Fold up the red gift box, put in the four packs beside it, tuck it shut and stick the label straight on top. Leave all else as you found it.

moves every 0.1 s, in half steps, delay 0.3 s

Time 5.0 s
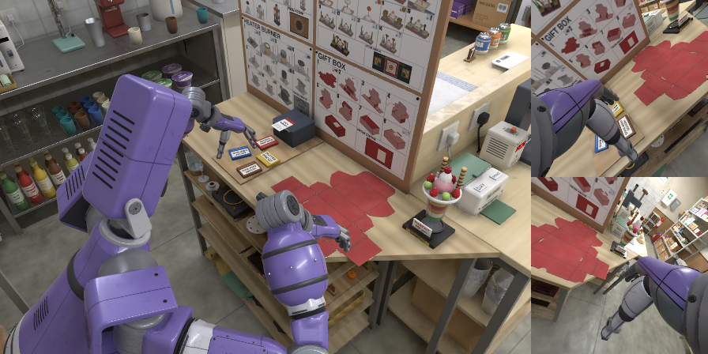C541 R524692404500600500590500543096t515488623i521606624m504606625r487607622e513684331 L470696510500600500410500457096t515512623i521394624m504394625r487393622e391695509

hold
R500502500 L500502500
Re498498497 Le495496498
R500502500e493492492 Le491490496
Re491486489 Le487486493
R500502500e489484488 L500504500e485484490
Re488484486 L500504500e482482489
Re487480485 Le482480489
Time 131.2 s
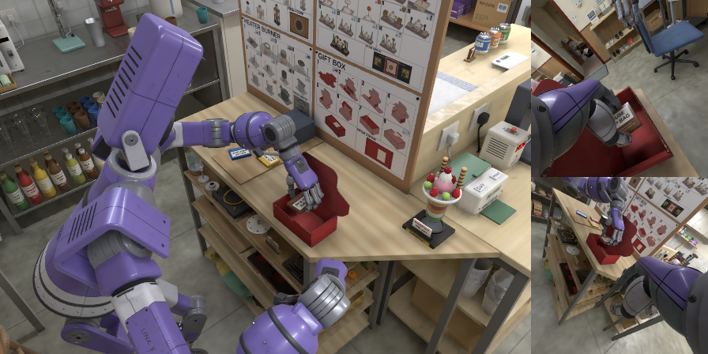C541 R526701382505599516526483595026t515527624i524567626m507567626r490540566e461685318 L519716464499600500436500577051t516486625i521420626m504421625r488421621e452694528

L498536501
L498520501
L498510501
hold
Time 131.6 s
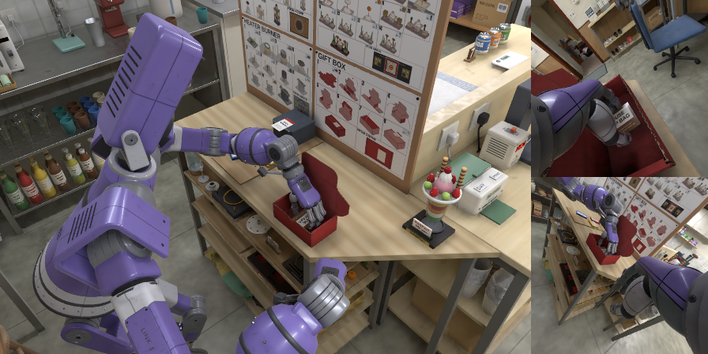C541 R526701382505599516526483595026t515527624i524567626m507567626r490540566e461685318 L520729464500600500436500577051t516486625i521420626m504421625r488421621e449699526

L500502500
hold
hold
Lt501485498i500509499m501504499r499501500
Lt501494500i500504500m500502500r500501500
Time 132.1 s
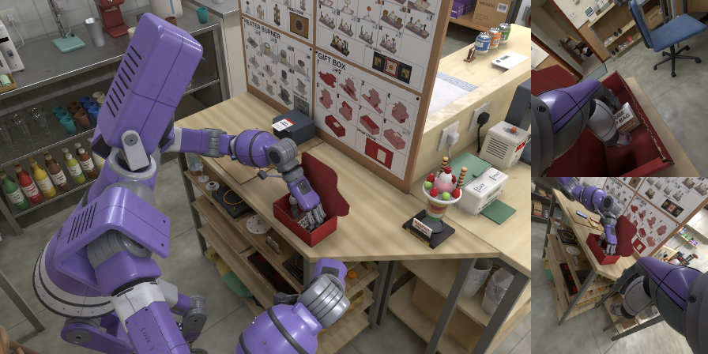C541 R526701382505599516526483595026t515527624i524567626m507567626r490540566e461685318 L520731464500600500436500577051t516486625i521420626m504421625r487421621e448700526

Lt500501500i500499500m500499500r500499500
hold
Lt500501500i500498500m500498500r500497500
Lt500501500i500498500m500497500r500497500
Lt500504500i500495500m500495500r500495500
Lt499507500i500492500m500491500r500492500
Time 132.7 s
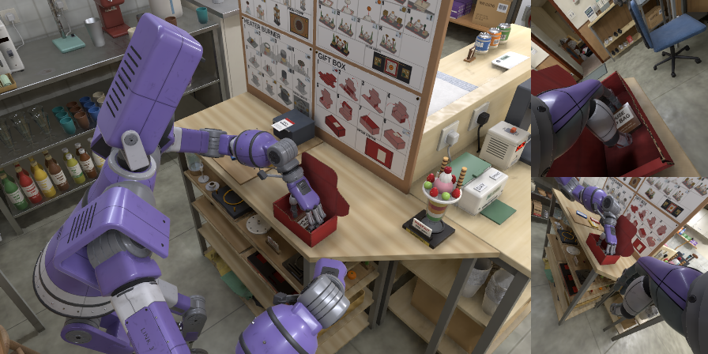C541 R526701382505599516526483595026t515527624i524567626m507567626r490540566e461685318 L520731464500600500436500577055t516488625i521418626m504420625r487420621e448700526

Lt499506500i500495500m500491500
Lm500492500
Lt500501500
hold
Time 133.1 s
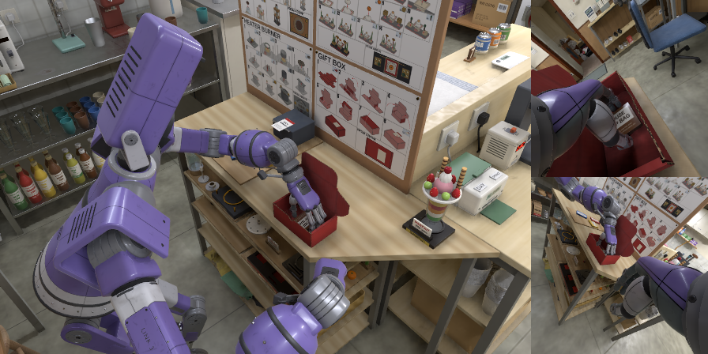C541 R526701382505599516526483595026t515527624i524567626m507567626r490540566e461685318 L520731464500600500436500577068t515494625i521411626m504412625r487412621e448700526

L500498500m501500500
L500464500m501501500
L498420501m500503500
L493398508m500503500
L481402520
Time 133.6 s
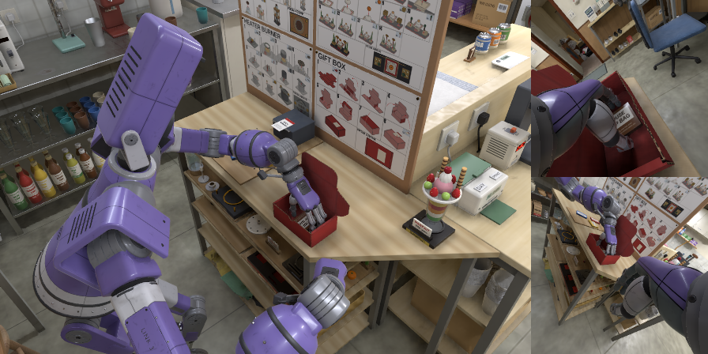C541 R526701382505599516526483595026t515527624i524567626m507567626r490540566e461685318 L519730464500600500436500577071t515495625i521411626m504408625r487411621e449699526

L463428544
L444456568m500501500
L436480582
L436490582
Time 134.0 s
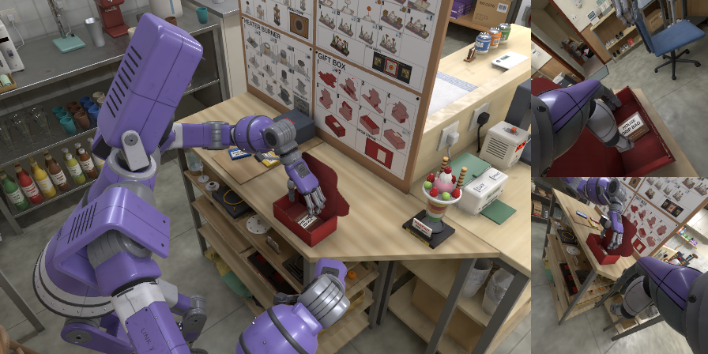C541 R526701382505599516526483595026t515527624i524567626m507567626r490540566e461685318 L517710466500600500436500577070t515495625i521411626m504411625r487411621e450691531

L438494581501502502500
L439496580
L439496580498502501500
L438496581498504501500e391392543
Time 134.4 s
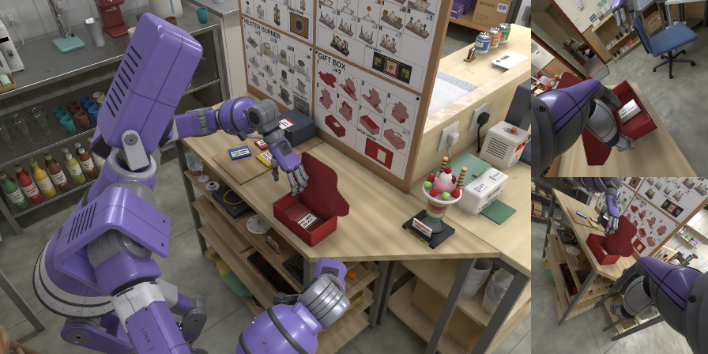C541 R526701382505599516526483595026t515527624i524567626m507567626r490540566e461685318 L504706483501600500436500577069t515495625i521411626m504411625r487411621e432684544

L448496575e409358530
Re500500500 L459496569501504502500e433326515
L470498570t500505500i500495500m500495500r500494500e454344496
L480496587t500511500i500489500m500489500r500489500
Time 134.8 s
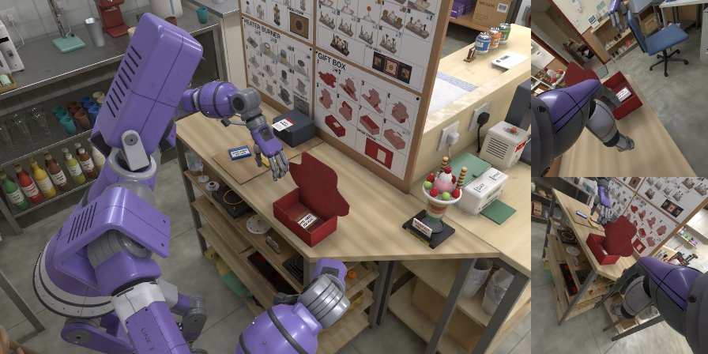C541 R526701382505599516526483595026t515527624i524567626m507567626r490540566e461685318 L491705499501600499438501579069t515495625i521411626m504411625r487411621e410662553

L490502597500500500500t500512500i500488500m500488500r500488500
L505504598500502500500
L518508593501504502500
L524508583501504502500
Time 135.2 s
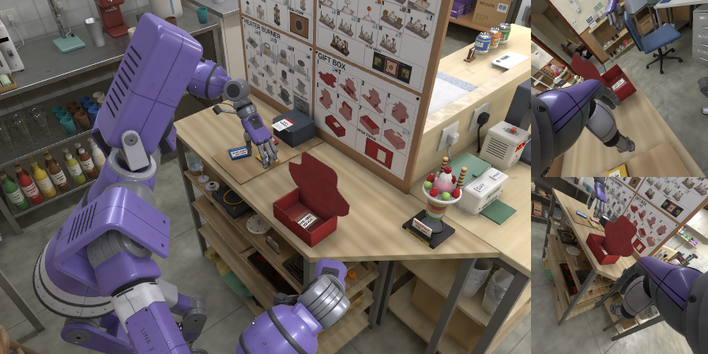C541 R526701382505599516526483595026t515527624i524567626m507567626r490540566e461685318 L486704516500600500439500579085t515503625i521403626m504404625r487403622e403639551

L521508566
L514506545
L508504526
L504500511
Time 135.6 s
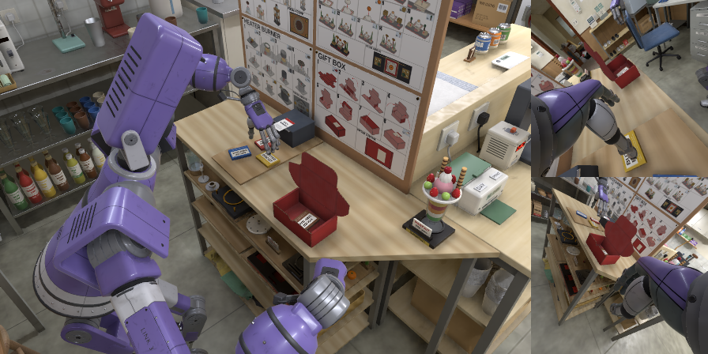C541 R526701382505599516526483595026t515527624i524567626m507567626r490540566e461685318 L489706534500600499441501581095t515508624i521398626m504399625r487398621e406648553

L503500505
hold
hold
hold
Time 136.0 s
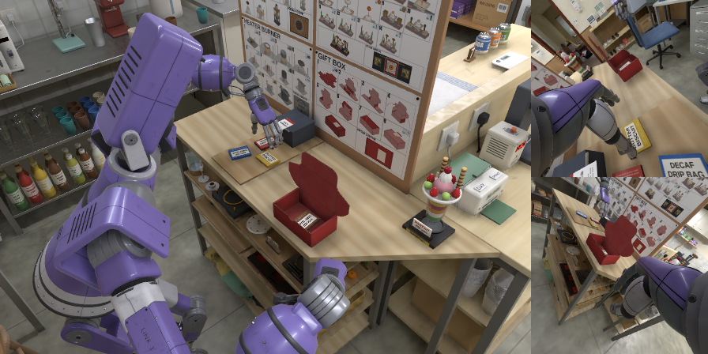C541 R526701382505599516526483595026t515527624i524567626m507567626r490540566e461685318 L491706539500600500441500581095t515508624i521398626m504399625r487398621e407651553

L502538503
L504576507
L503594505
L502588503
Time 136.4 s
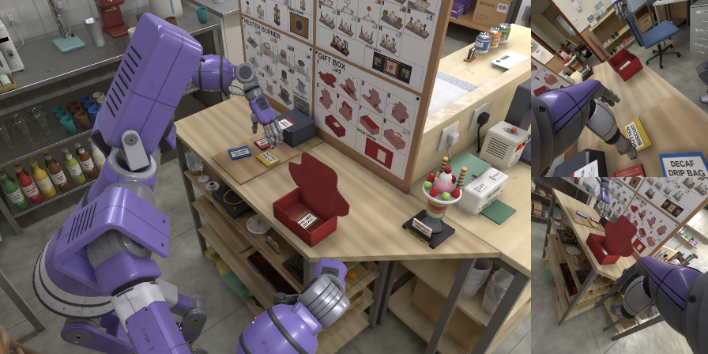C541 R526701382505599516526483595026t515527624i524567626m507567626r490540566e461685318 L491709540500600500441500581095t515508624i521398626m504399625r487398621e407652553

L502566499
L499550498
L500526500
hold
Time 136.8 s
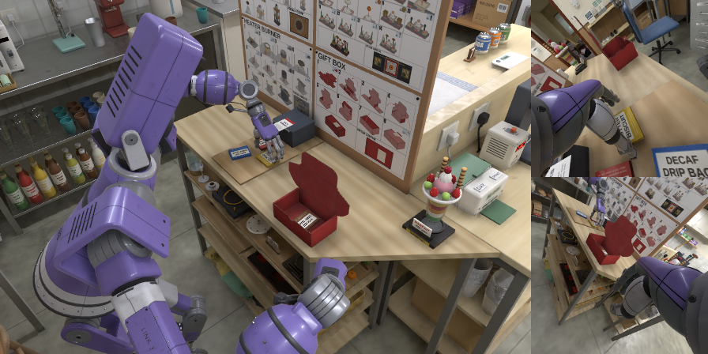C541 R526701382505599516526483595026t515527624i524567626m507567626r490540566e461685318 L491727540500600500441500581095t515508624i521398626m504399625r487398621e410662553

hold
Lt500497500m500503500r500503500
Lt500491500i500506500m500508500r500509500
Lt500488500i500510500m500512500r500512500
Lt500488500i500510499m500512500r500512500
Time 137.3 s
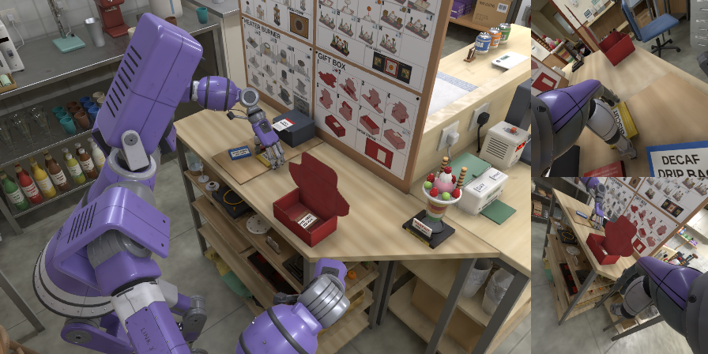C541 R526701382505599516526483595026t515527624i524567626m507567626r490540566e461685318 L491730540500600500441500581095t515508624i521398626m504399625r487398621e410663553

Lt500494500i500509499m500505500r500505500
Li500504500m500501500r500504500
Lt500494500i500501500r500501500
Lt500487501i500504501m500503500r500501500
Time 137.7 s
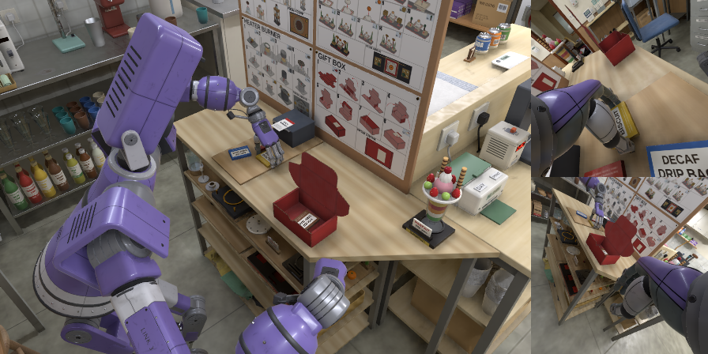C541 R526701382505599516526483595026t515527624i524567626m507567626r490540566e461685318 L491730540500600500441500581074t516498624i521409625m504410625r487411621e410663553

Lt500480500i500508501m500505500r500502500
Lt500479499i500510500m500506499
Lt500481499m500507499r501504500
hold
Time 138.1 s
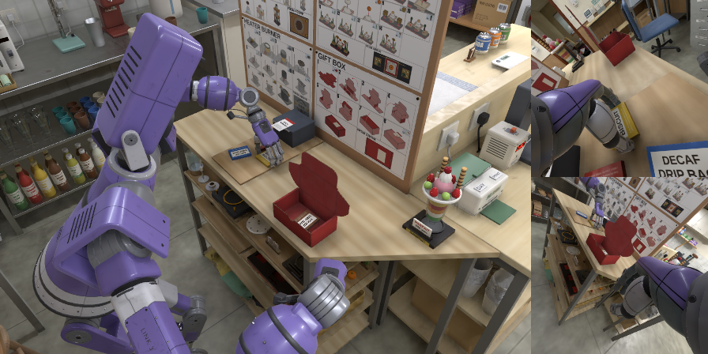C541 R526701382505599516526483595026t515527624i524567626m507567626r490540566e461685318 L491729540500600500441500581072t516497624i521410625m504409625r487411621e410663553

L500500500
L500484500r500504500
L500464500
L500436500
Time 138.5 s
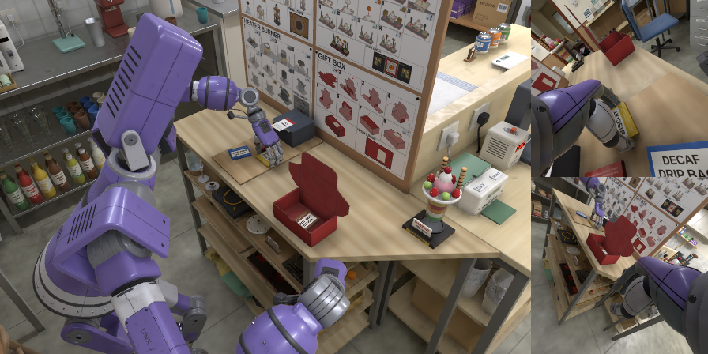C541 R526701382505599516526483595026t515527624i524567626m507567626r490540566e461685318 L491729540500600500441499581070t515495624i521411625m504410625r488411621e410663553

L500422500
L501420502
L500432500
L500450500
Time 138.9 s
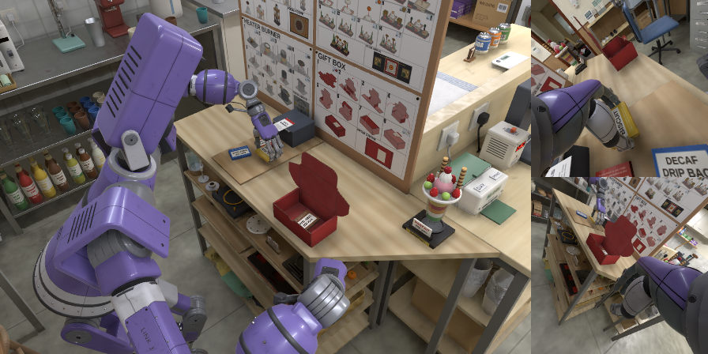C541 R526701382505599516526483595026t515527624i524567626m507567626r490540566e461685318 L491718540500600500441500581070t516495624i521411625m504410625r487411621e409657553

L500470500
L500486500
L500494500
hold
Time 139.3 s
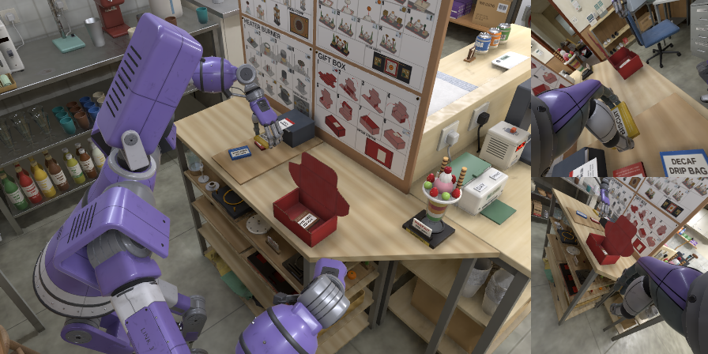C541 R526701382505599516526483595026t515527624i524567626m507567626r490540566e461685318 L491707540500600500441500581070t516495624i521411625m504410625r487411621e408653553

hold
L485496458
L471492415500498500500
L464492392
L471494392500496500500
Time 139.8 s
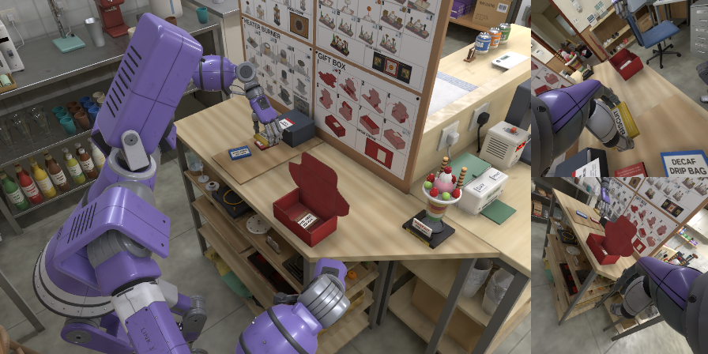C541 R526701382505599516526483595026t515527624i524567626m507567626r490540566e461685318 L491706540500600500441500581070t516495624i521411625m504411625r487411621e407650553

L492496392
L510500396497498499500
L521504415
L526504440497498499500e537654504
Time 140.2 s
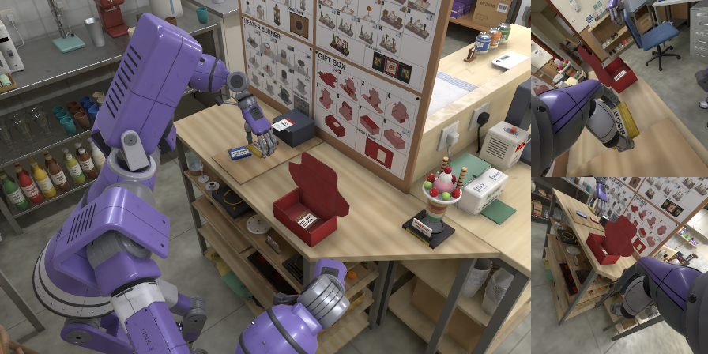C541 R526701382505599516526483595026t515527624i524567626m507567626r490540566e461685318 L485705518500600501439499580070t516495624i521411625m504411625r487411621e404639551

L529504454e543664492
L534502454499496498500e557628479
L545506441e579602469
L558508424500498500500e601590459
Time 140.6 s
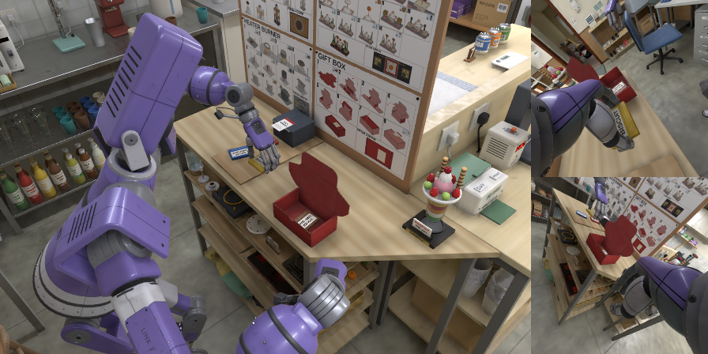C541 R526701382505599516526483595026t515527624i524567626m507567626r490540566e461685318 L489705502500600499438500579070t516495624i521411625m504411625r487411621e411665552

L569510411500498500500
L570510412502498499500
L568510413
L566514417
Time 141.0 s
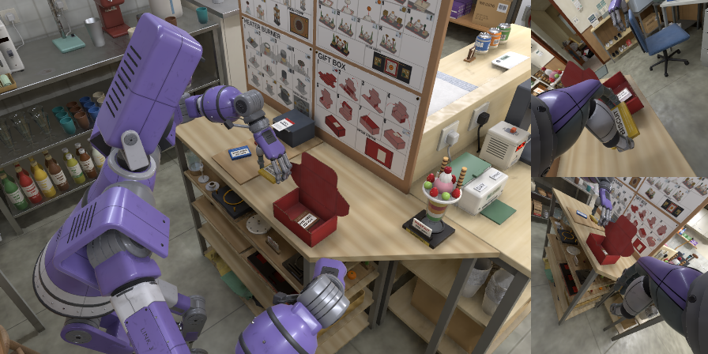C541 R526701382505599516526483595026t515527624i524567626m507567626r490540566e461685318 L500707488500600499437500578070t516495624i521411625m504411625r487411621e431685544

L560530423
L550546438
L530566463
L509578488
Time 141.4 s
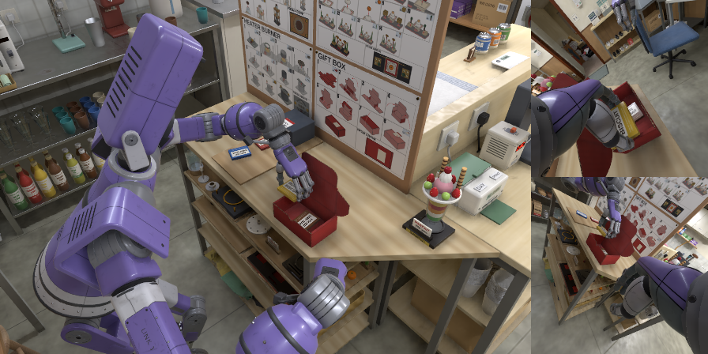C541 R526701382505599516526483595026t515527624i524567626m507567626r490540566e461685318 L514709470499600500436499577070t516495624i521411625m504411625r487411621e450693531

L498568501
L497544504
L501522502
L500514500
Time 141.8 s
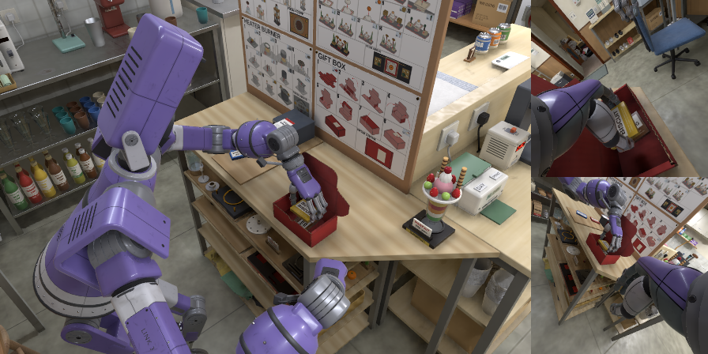C541 R526701382505599516526483595026t515527624i524567626m507567626r490540566e461685318 L520723464499600500436499577070t516495624i521411625m504411625r487411621e450699526

L500508500
hold
L500500500500498500500
hold
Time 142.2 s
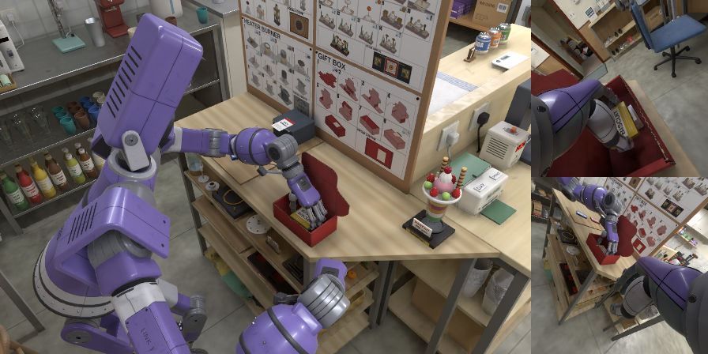C541 R526701382505599516526483595026t515527624i524567626m507567626r490540566e461685318 L520728464500600500436500577070t516495624i521411625m504411625r487411621e449700526

hold
Lt500486499i499508500m500504500r500503500
Lt500495500i500503500m500502500r500501500
Lt500501500i500499500m500499500r500499500
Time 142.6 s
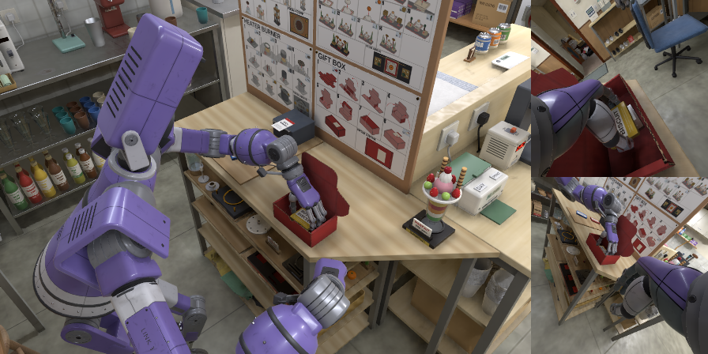C541 R526701382505599516526483595026t515527624i524567626m507567626r490540566e461685318 L520728464500600500436500577071t516496624i521410625m504410625r487411621e449700526

hold
Lt500501500i500498500m500498500r500498500
Lt500501500i500498500m500497500r500497500
Lt500505500i500495500m500495500r500494500
Lt500507500i500494500m500494500r500493500
hold
Lt500502500
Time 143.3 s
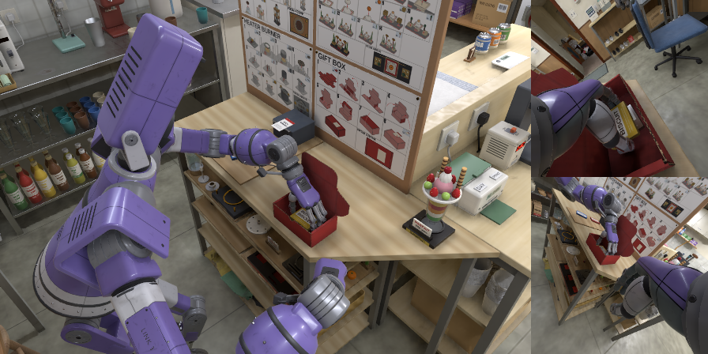C541 R526701382505599516526483595026t515527624i524567626m507567626r490540566e461685318 L520728464500600500436500577078t515499624i521407625m504407625r487407621e449700526

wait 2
L500496500
L498464501
L497424502
L488406511
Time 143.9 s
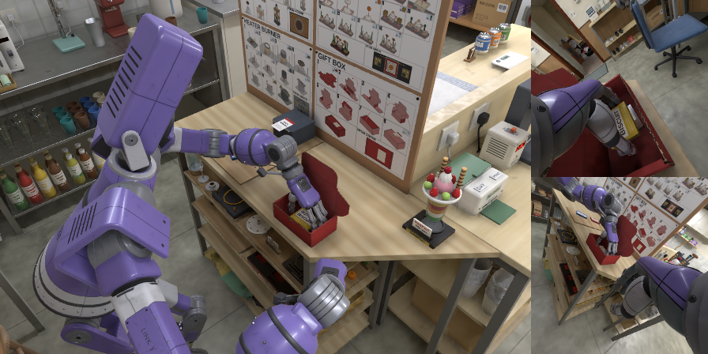C541 R526701382505599516526483595026t515527624i524567626m507567626r490540566e461685318 L520728464500600500436500577087t515504624i521402625m504402625r487402621e449700526

L477418524
L460442548
L446468567t500497500i500503500m500503500r500503500
L442486581501506502500i500502500m500501500r500505500
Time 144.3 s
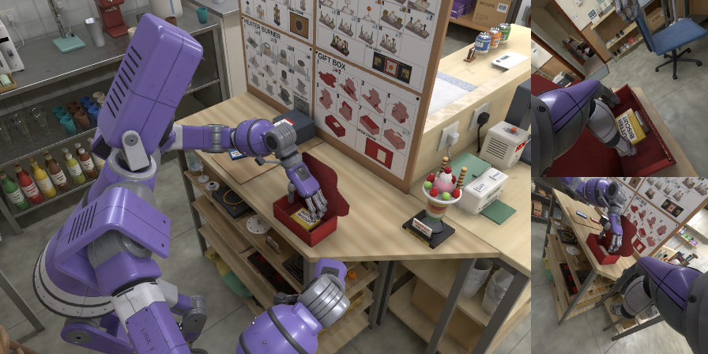C541 R526701382505599516526483595026t515527624i524567626m507567626r490540566e461685318 L518713465500600500436500576087t515504624i521402625m504402625r487402621e451694529

L446496588501510502500t500491501i500505501m500503500
L448500591498512501500t499497500i500503500m500504500
L445502590498514501500t500493500i500504500m500503500
L445500590501514502500t500501500i500500499
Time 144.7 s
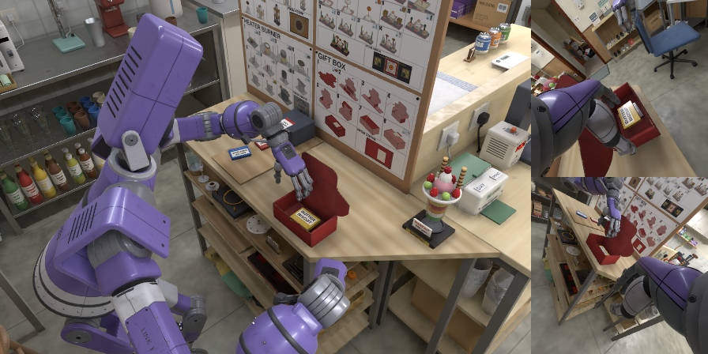C541 R526701382505599516526483595026t515527624i524567626m507567626r490540566e461685318 L507707480500600500438500578083t516502624i521405625m504404625r487405621e437687541

L447500589501512502500m500501500
L455500578501510502500i500499500
L460502568501510502500e435398523
L463502560499510503500e450352517
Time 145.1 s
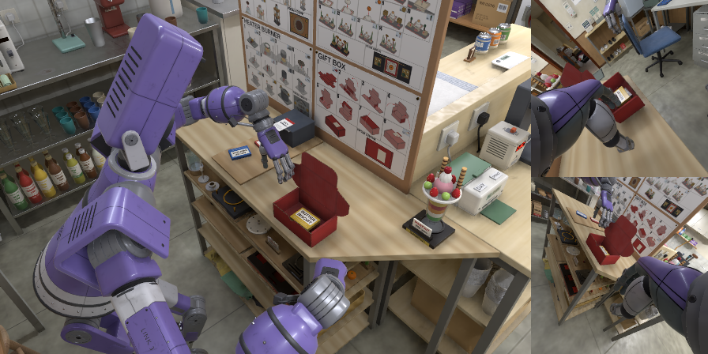C541 R526701382505599516526483595026t515527624i524567626m507567626r490540566e461685318 L496706499500600500445500584075t515497625i521408625m504407625r487407621e418675550

L458500572500510500500e459326500
L451498585500510500500e465360487
L449496593500510500500
L446500592500512500500
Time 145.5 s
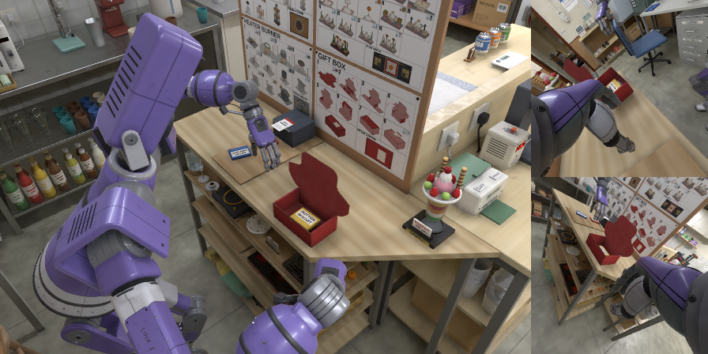C541 R526701382505599516526483595026t515527624i524567626m507567626r490540566e461686318 L487707513500600500452500588076t515499625i521407625m504408625r487407621e407647553

L445500590500514500500
L445500590501514502500
L449500581501512502500
L459502569501510502500
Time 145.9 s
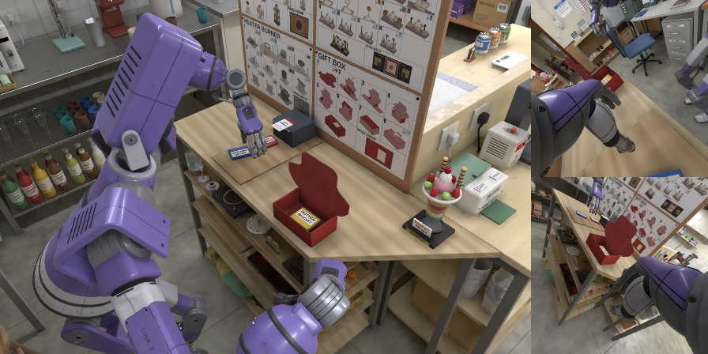C541 R526701382505599516526483595026t515527624i524567626m507567626r490540566e461685318 L476706532501600500459501591076t515499625i521408625m504408625r487407621e400634550

L468502550501508502500
L483500530501506502500
L492500514
L497502506
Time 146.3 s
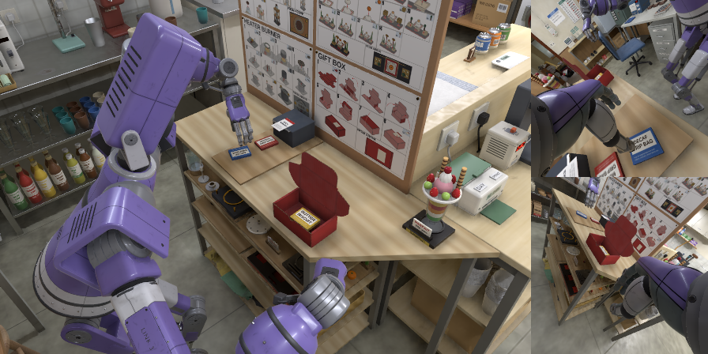C541 R526701382505599516526483595026t515527624i524567626m507567626r490540566e461685318 L466706548501600500466501594076t515499625i521408625m504408625r487407621e397633549

hold
L500500500
hold
hold
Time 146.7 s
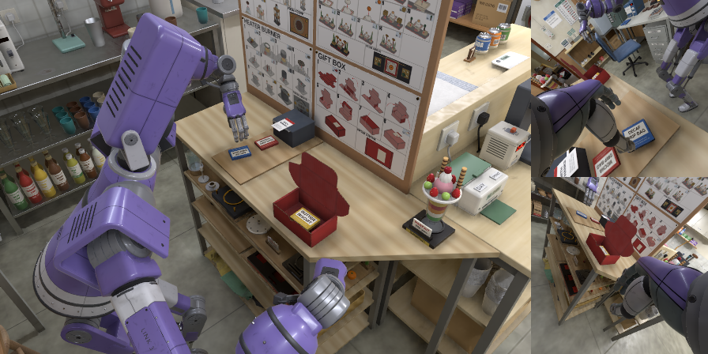C541 R526701382505599516526483595026t515527624i524567626m507567626r490540566e461685318 L465706551500600500468500595076t515499625i521408625m504408625r487407621e397633549

L501538502500502500500
L503578505500504500500
L503594505
L501586502
L500566500
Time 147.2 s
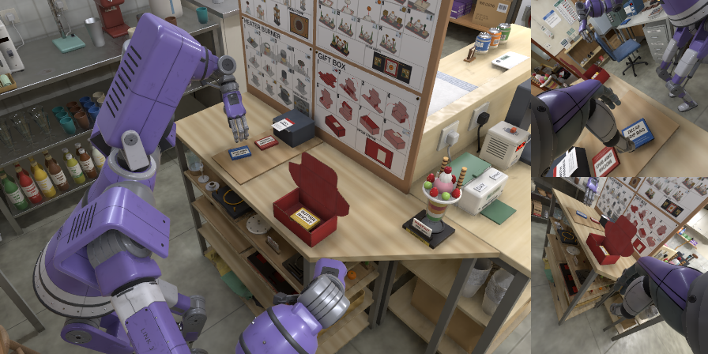C541 R526701382505599516526483595026t515527624i524567626m507567626r490540566e461685318 L465711551500600500468500595076t515499625i521408625m504408625r487407621e399638551

L499546498
L500526500
hold
hold
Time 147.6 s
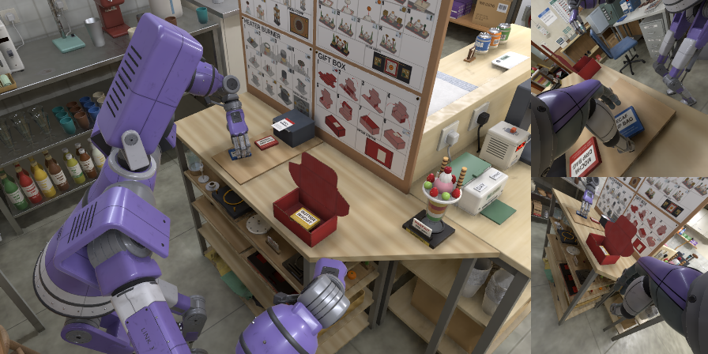C541 R526701382505599516526483595026t515527624i524567626m507567626r490540566e461685318 L465728552500600500469500595076t515499625i521408625m504408625r487407621e402646552

Lt500499500i500503500m500503501r500503500
Lt500493500i500509500m500509501r500509500
L500504500t499489500i500513500m500512501r500513500
Lt499490500i500512500m499512500r500512500
Lt500490500i500505500m500511500r500505500
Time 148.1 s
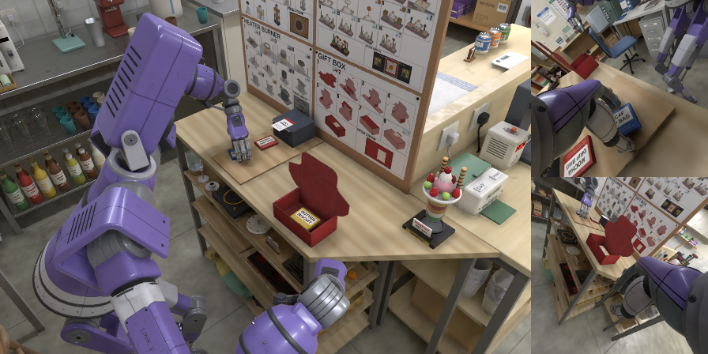C541 R526701382505599516526483595026t515527624i524567626m507567626r490540566e461685318 L465729552500600500469500595075t516498625i521409625m504408625r487408621e403646552

Lt500491500i500504500m500505500r500504500
Lt500501500i500501500m500499500r500504500
Lt500496500i500505500m500500499r500505500
Lt501488499i500508499m500502499r500501500
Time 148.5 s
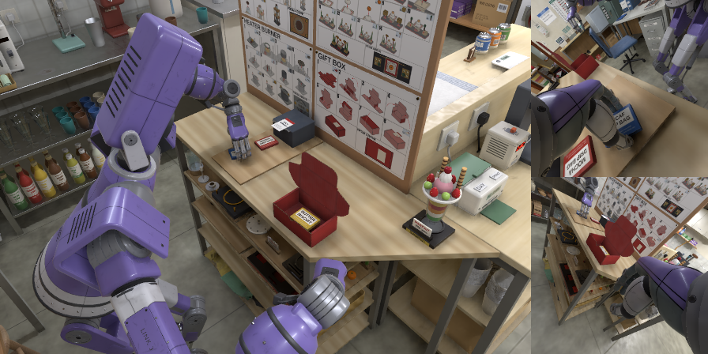C541 R526701382505599516526483595026t515527624i524567626m507567626r490540566e461685318 L465729552500600500469500595055t515491625i521421625m504421625r487421621e403646552

Lt501483498i500510498m500504499r501502500
Li500509499
Lt500482498i500512499m500506500
L500502500t500482498
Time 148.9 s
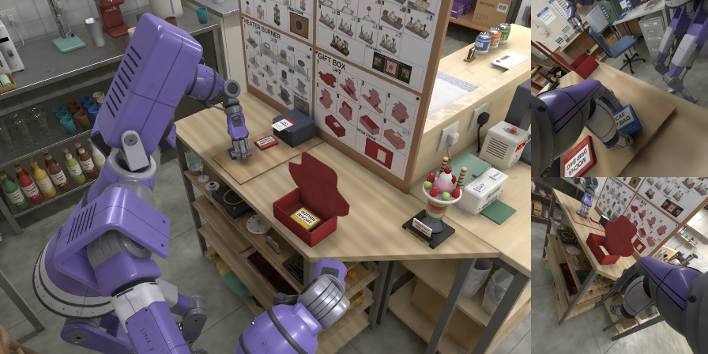C541 R526701382505599516526483595026t515527624i524567626m507567626r490540566e461685318 L465729552500600500469500595053t515490625i521423625m504421624r487422622e403646552

L500486500
L500466500
L500438500
L500420500
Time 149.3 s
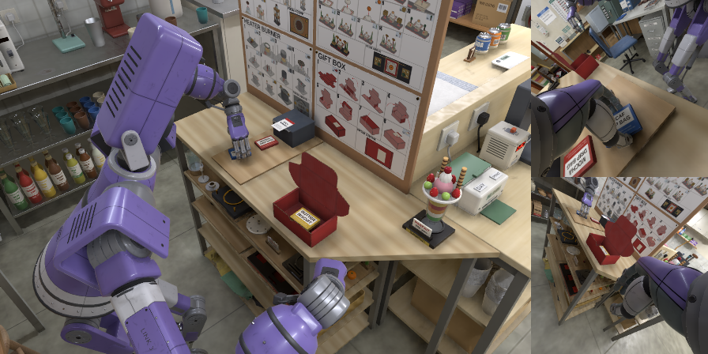C541 R526701382505599516526483595026t515527624i524567626m507567626r490540566e461685318 L465729552500600500469500595051t515489624i521424626m504423625r488422622e402646552

L499418498e488456491
L500432500
L500452500
L500472500
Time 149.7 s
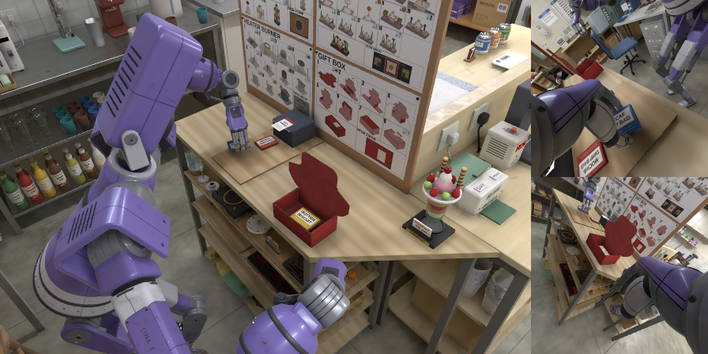C541 R526701382505599516526483595026t515527624i524567626m507567626r490540566e461685318 L465716552500600500469500595051t515489624i521424626m504423625r488422622e399638551

L500486500
L500494500
L500498500
hold
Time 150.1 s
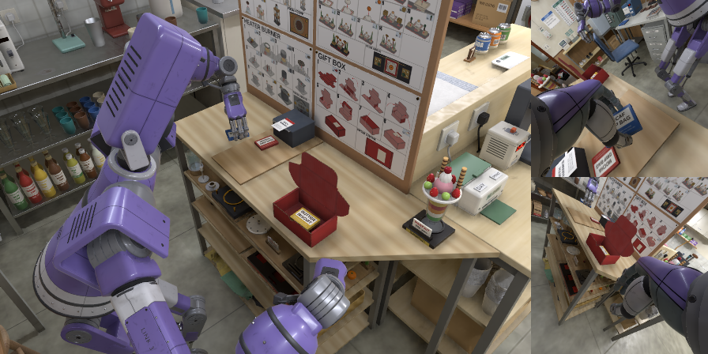C541 R526701382505599516526483595026t515527624i524567626m507567626r490540566e461685318 L465707552500600500469500595051t515489624i521424626m504423625r488422622e398634550

hold
L522500462500494500500
L545502424500488500500
L555502402500486500500
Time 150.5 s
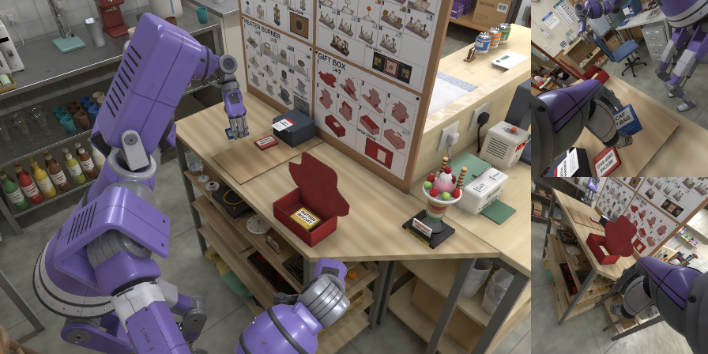C541 R526701382505599516526483595026t515527624i524567626m507567626r490540566e461685318 L465706552500600500469500595051t515489624i521424626m504423625r488422622e398634550

L553502403500486500500
L554502405500486500500e527520508
L556502404499486498500
L557502401497486499500
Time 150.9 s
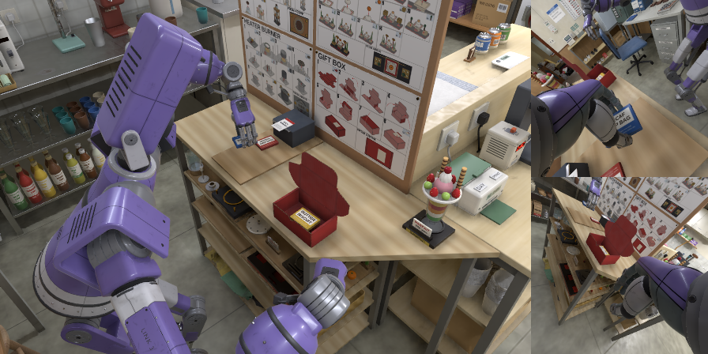C541 R526701382505599516526483595026t515527624i524567626m507567626r490540566e461685318 L475707534499600501461499592051t515489624i521424626m504423625r488423622e400636550

L556502400497486499500
L555504402499486498500e553672500
L557502406499484498500e566662483
L560498402501484497500
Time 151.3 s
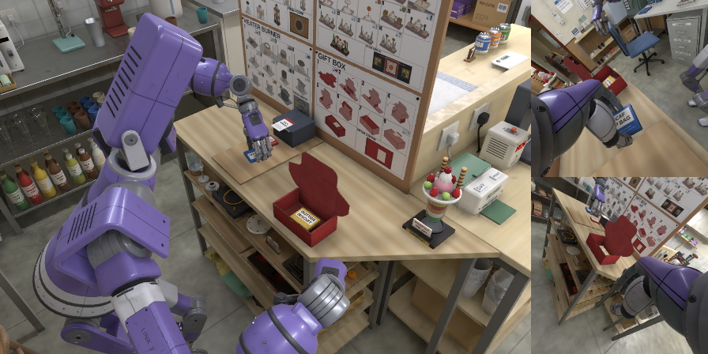C541 R526701382505599516526483595026t515527624i524567626m507567626r490540566e461685318 L487707514499600500452499588051t515489624i521424626m504423625r488423622e408652553

L556500404500484500500t501481498r499503499
L556500404500486500500
L556502404499486498500
L560506407499490498500
